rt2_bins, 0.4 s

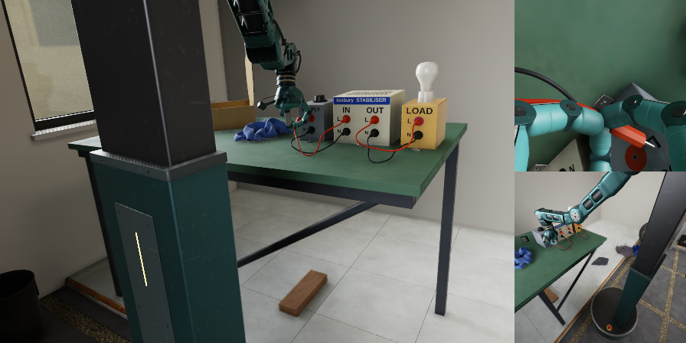R 573 224 65, 40 8 -91, 87 29 40, 0, tips 0 -6 133, 8 5 138, -8 5 139. Base. Camera -435 -523 305, 70 65 -30, 66 -74 -8

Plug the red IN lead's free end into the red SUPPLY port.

0 140 118 120 140 122 95 234 128 128 128 128 128 128 128 128 128 128 128 128
